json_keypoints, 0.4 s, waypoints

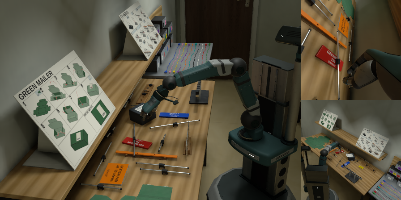R 596 -248 131, 5 -46 -88, 99 15 -3, 4, tips 15 33 124, 16 60 126, 6 44 74. Base. Camera 1348 1115 1025, -45 -77 -45, -85 53 -7
{"arm": {"points": [589.6, -192.5, 236.7, 583.5, -250.1, 130.9, 607.6, -246.4, 130.3], "thumb": [15.1, 32.7, 124.3], "index": [15.6, 60.4, 125.8], "middle": [6.2, 43.7, 74.1]}, "base": [0.0, 0.0, 0.000]}

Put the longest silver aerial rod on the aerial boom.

{"arm": {"points": [601.5, -163.3, 213.1, 598.8, -244.1, 123.6, 618.6, -232.0, 115.4], "thumb": [15.1, 32.2, 124.3], "index": [15.5, 60.4, 126.0], "middle": [6.1, 43.7, 74.2]}, "base": [-0.1, 0.0, -0.001]}
